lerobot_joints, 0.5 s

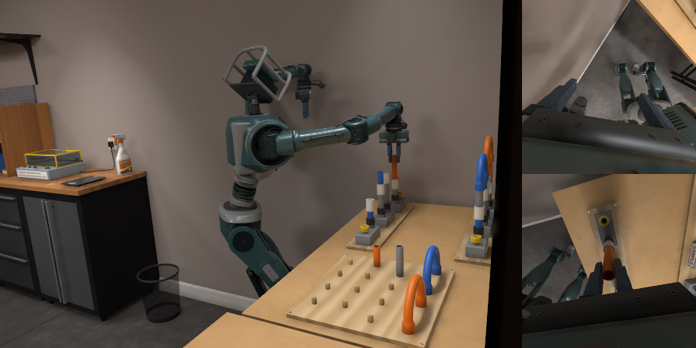R joints 94 12 -82 55 -92 100 -7, 584 -84 225, 0 -1 -100, 77 -63 1, 20. L joints 0 132 34 114 142 -96 24, 301 269 412, 0 -1 -100, -27 -96 1, 110. Torso joints 393. Base. Camera -176 -1790 585, 11 97 -21, 99 -13 -8
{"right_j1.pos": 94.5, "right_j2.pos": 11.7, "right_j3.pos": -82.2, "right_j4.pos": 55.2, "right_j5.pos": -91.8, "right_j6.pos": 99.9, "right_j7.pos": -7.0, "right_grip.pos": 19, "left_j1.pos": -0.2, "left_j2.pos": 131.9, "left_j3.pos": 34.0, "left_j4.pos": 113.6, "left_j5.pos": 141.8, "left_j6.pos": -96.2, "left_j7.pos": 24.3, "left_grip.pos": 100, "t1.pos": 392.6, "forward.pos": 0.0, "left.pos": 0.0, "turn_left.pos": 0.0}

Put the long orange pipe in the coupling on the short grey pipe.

{"right_j1.pos": 94.5, "right_j2.pos": 11.7, "right_j3.pos": -82.2, "right_j4.pos": 55.3, "right_j5.pos": -91.7, "right_j6.pos": 100.0, "right_j7.pos": -7.0, "right_grip.pos": 35, "left_j1.pos": -0.2, "left_j2.pos": 131.9, "left_j3.pos": 34.0, "left_j4.pos": 113.6, "left_j5.pos": 141.8, "left_j6.pos": -96.2, "left_j7.pos": 24.3, "left_grip.pos": 100, "t1.pos": 392.4, "forward.pos": -0.1, "left.pos": -0.1, "turn_left.pos": 0.0}
